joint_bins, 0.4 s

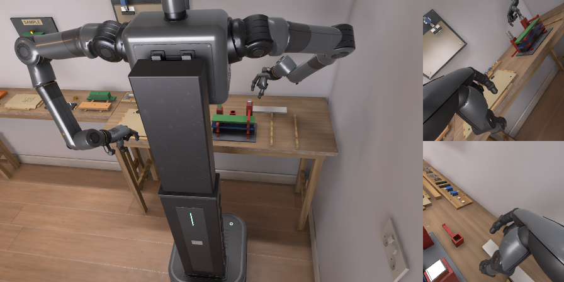R joints 34 76 -80 91 -41 14 137, 480 -244 960, -18 33 -93, 94 35 -6, 37, tips 17 9 124, 27 83 125, 6 43 74, -13 40 66. L joints 14 89 -124 110 -99 -70 149, 102 303 943, 30 -7 -95, -86 41 -30, 32, tips 17 -13 123, 26 -79 125, 6 -44 75, -13 -40 67. Torso joints 871. Base. Camera -735 -212 1772, 72 13 -68, 11 -99 -7

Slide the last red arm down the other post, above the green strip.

148 66 132 53 119 202 70 99 128 128 128 128 128 128 128 128 128 128 128 128 128 128 128 129 128 128 127 84 128 128 128 128 128 128 128 128 128 128 128 128 128 128 128 128
